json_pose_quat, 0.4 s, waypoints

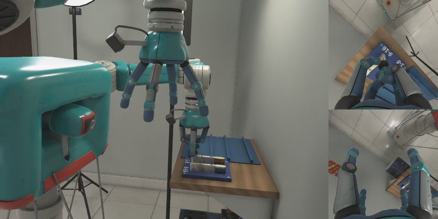R 405 -141 257, 0 0 -100, 0 100 0, 126, tips 0 -73 123, 72 0 123, 0 72 123, -72 0 123. L 408 166 69, 0 1 -100, -99 -14 -1, 0, tips 0 -12 104, 17 0 124, 0 17 78, -16 0 124. Base. Camera 546 -604 355, -28 94 -21, 96 29 3
{"right": {"position": [0.405, -0.141, 0.257], "rotation": [0.002, 0.000, -1.000, 0.000], "gripper": 0.126, "thumb": [0.000, -0.073, 0.123], "index": [0.072, 0.000, 0.123], "middle": [0.000, 0.072, 0.123], "ring": [-0.072, 0.000, 0.123]}, "left": {"position": [0.408, 0.166, 0.069], "rotation": [0.004, -0.755, 0.656, 0.001], "gripper": 0.000, "thumb": [0.000, -0.012, 0.104], "index": [0.017, 0.000, 0.124], "middle": [0.000, 0.017, 0.078], "ring": [-0.016, 0.000, 0.124]}, "base": [0.000, 0.000, 0.000]}

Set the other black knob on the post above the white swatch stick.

{"left": {"position": [0.409, 0.165, 0.050], "rotation": [0.005, -0.755, 0.656, 0.000], "thumb": [0.000, -0.014, 0.101], "index": [0.012, 0.000, 0.122], "middle": [0.000, 0.017, 0.080], "ring": [-0.011, 0.000, 0.122]}}
